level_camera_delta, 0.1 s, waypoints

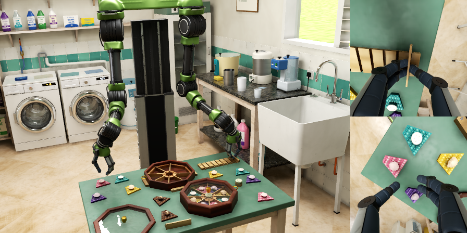R -393 825 1587, 0 100 1, 92 0 -39, 35, tips 0 -27 145, 12 25 147, -12 25 147. L 301 895 1846, 0 100 0, 94 0 35, 0, tips 0 8 145, 12 -8 147, -12 -8 147. Base. Camera 1747, -1 33 94, 100 4 0

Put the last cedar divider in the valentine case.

R500500500499500500500t500500499i500500500m500500500 L487456495500502500500t500486493i500512495m500512494 B500500500
